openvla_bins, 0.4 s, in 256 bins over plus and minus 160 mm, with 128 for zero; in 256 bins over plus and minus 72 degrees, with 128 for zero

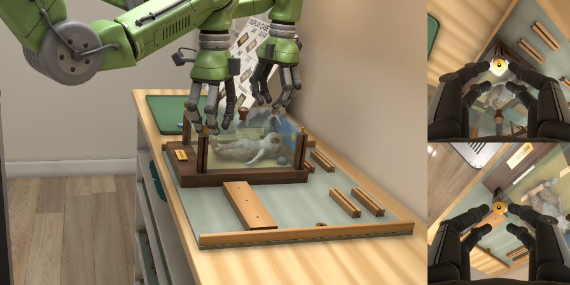R -3 -36 1013, -2 95 31, 45 -27 85, 27, tips 18 -22 147, 18 22 146, -18 20 146, -18 -20 146. L 139 -99 1209, -10 95 30, 76 27 -59, 27, tips 19 22 146, 18 -22 146, -18 -20 146, -18 20 146. Base. Camera 455, 7 -94 -34

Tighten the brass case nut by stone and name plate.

128 124 140 134 46 99 55 128 128 128 128 128 128 128 129 129 128 127 128 140 130 126 134 44 98 55 128 128 128 128 128 128 128 128 128 128 128 128 128 128 128
